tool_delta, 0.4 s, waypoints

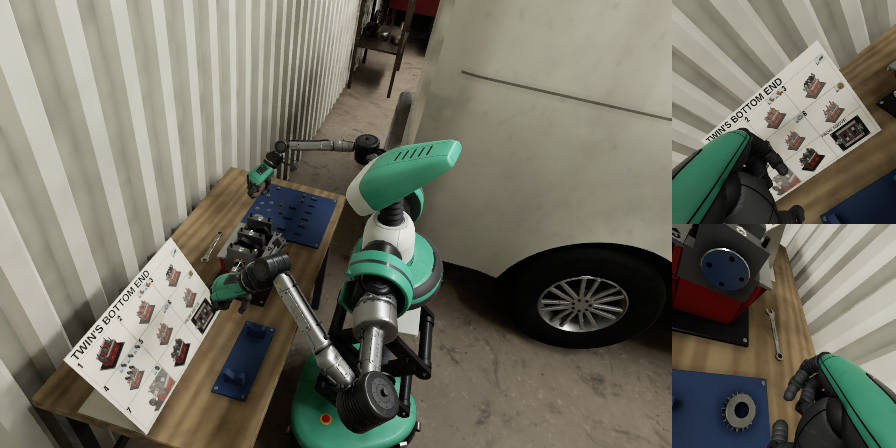R -168 1002 1332, -5 100 3, -70 -1 -72, 12, tips 17 27 107, 17 65 108, 6 43 75, -10 40 66, -21 40 60. L -140 829 645, 0 100 -1, 97 0 -24, 22, tips 15 -21 124, 15 -73 125, 6 -43 74, -10 -40 66, -21 -39 60. Base. Camera 1112, 9 63 77, 99 -14 0

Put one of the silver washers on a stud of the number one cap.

R458467566502505516492t501503499i500498500m500500499r500501500l501500500 L500500500t500500500i500500500m500500499r500500500l500500500 B500500500
